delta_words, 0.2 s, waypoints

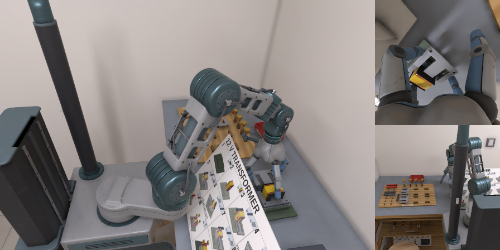R 300 689 619, 2 100 -9, 98 0 19, 92, tips 0 -55 157, 100 0 155, 0 56 157, -101 0 154. Base. Camera 764, 1 60 80, 100 -2 0

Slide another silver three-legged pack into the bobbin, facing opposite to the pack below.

R right 2 down 4 near 2 tipaway 1 close 15t500504500i505500497m500493500r496500498 B500500500
